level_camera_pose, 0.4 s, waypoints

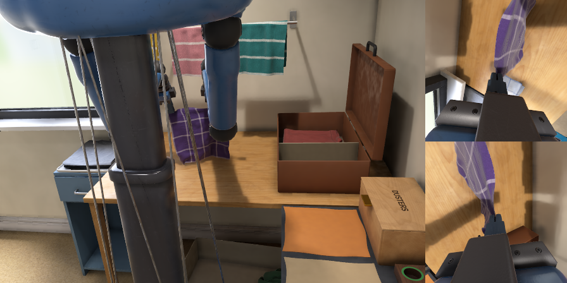R -35 485 1559, -2 91 41, 16 -41 90, 2. L -225 485 1580, 13 91 40, -4 40 -91, 2. Base. Camera 1516, -3 38 92, 100 8 0
R491621640498591541516459590002 L444621645513591540496540409002 B500500500

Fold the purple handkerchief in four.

R492614641499589546515454588000 L444615649516588544486546412000
